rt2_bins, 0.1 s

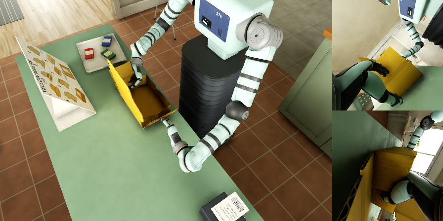R 485 -126 859, 81 7 -58, -5 100 5, 0, tips 12 31 105, 18 41 105, 4 42 104. L 477 197 885, -3 -79 -61, 2 61 -79, 63, tips 13 -2 105, 18 -77 106, 4 -78 105. Base. Camera 763 625 1775, -31 -47 -83, -82 57 -1

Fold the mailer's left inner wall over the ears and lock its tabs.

0 128 128 128 128 128 128 255 128 128 128 128 128 128 128 128 128 128 124 130 126 128 128 38 128 128 128 128 128 128 128 128 128 128 128 128
